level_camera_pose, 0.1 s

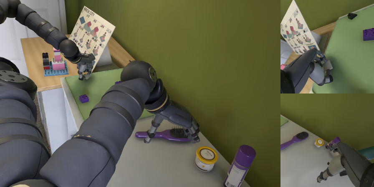R 114 441 465, 0 100 0, 96 0 28, 96, tips 15 -12 123, 21 106 124, 4 106 125, -13 107 122, -28 104 102. L -219 629 1046, 0 100 0, -34 0 -94, 16, tips 17 -25 107, 17 -67 108, 6 -44 64, -9 -41 57, -21 -41 52. Base. Camera 1492, 5 56 83, 100 -9 0
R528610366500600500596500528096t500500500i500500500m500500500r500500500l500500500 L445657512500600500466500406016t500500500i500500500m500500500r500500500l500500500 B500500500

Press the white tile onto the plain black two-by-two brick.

L445656512500600500466500406001t500495498i501506498m500499498r499499499l500500499
